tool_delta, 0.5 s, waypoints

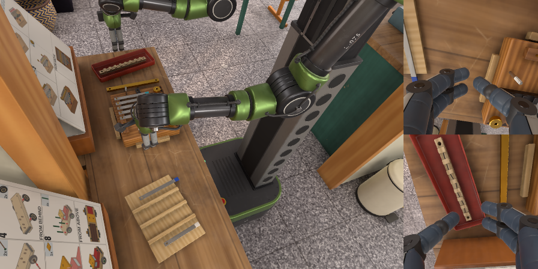R -246 661 870, 0 100 0, 38 0 -93, 28, tips 0 -23 145, 12 22 147, -12 22 147. L -90 708 474, -1 100 1, -47 -1 88, 5, tips 0 12 146, 12 -10 146, -12 -10 146. Base. Camera 808, 10 81 58, 99 -12 0

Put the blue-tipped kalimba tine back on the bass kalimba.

R500500500500500500501t500500501i500500500m500500500 L517370543501500490500t500500500i500499500m500499500 B500500500
